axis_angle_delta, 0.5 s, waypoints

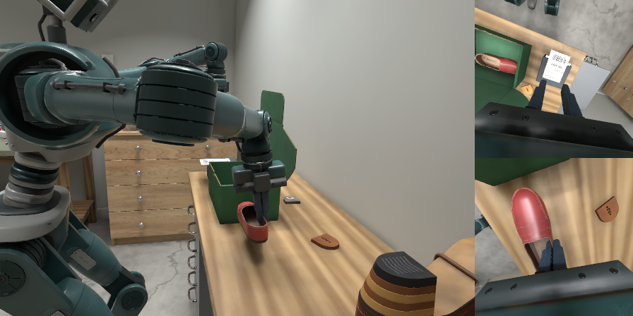R 448 -264 84, 14 -3 -99, 97 -20 14, 2. L 465 225 257, 0 0 -100, 0 100 0, 30. Base. Camera 176 -849 387, 32 91 -25, 95 -32 3

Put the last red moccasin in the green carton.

right position: -1.1 7.3 7.9; rotation: -0.26 -0.32 -0.91 0.8; gripper: 0.0
left position: 0.0 0.0 0.0; rotation: -0.87 -0.42 0.28 0.3
base: 0.0 0.0 0.0
